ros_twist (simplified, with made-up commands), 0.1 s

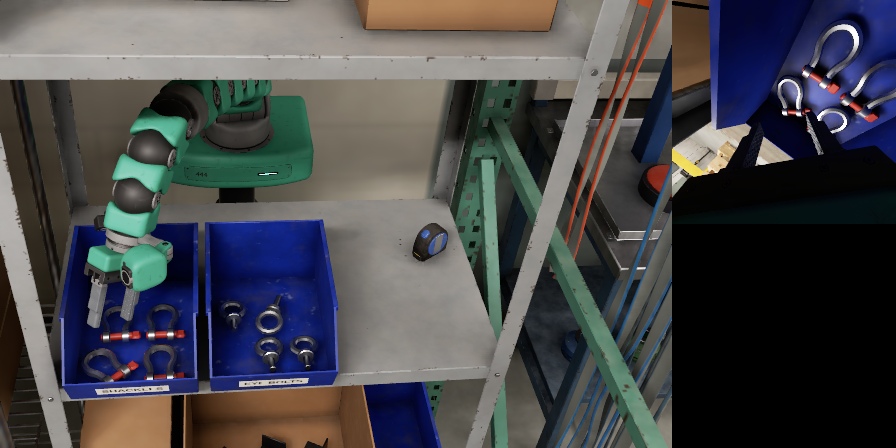R 798 -235 113, 39 -24 -89, -60 66 -45, 60. Camera 1757 -60 1137, -75 15 -65, 13 99 8

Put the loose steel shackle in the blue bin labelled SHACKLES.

twist: {linear: {x: -0.155, y: 0.023, z: 0.149}, angular: {x: 0.01, y: 0.04, z: 0.01}}
gripper: {position: 0.100}
